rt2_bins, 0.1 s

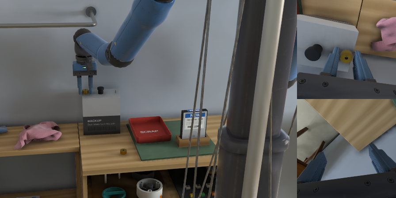R 568 -277 205, 10 -1 -99, 50 87 4, 94. L 608 432 181, 0 0 -100, -3 100 0, 32. Base. Camera -1076 430 813, 92 -14 -37, -14 -99 3

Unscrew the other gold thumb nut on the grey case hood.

0 128 128 128 128 128 128 0 128 128 128 128 128 84 167 128 128 128
